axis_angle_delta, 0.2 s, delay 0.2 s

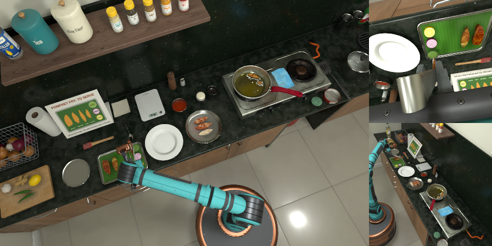R 445 519 251, 38 5 -92, -15 99 -1, 19. Base. Camera 76 264 1498, 39 -5 -92, -25 -97 -6

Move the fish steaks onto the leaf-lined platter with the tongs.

position: -2.6 10.2 -7.5; rotation: 0.03 0.04 -1.00 2.9; gripper: 0.9
base: 0.0 0.0 0.0
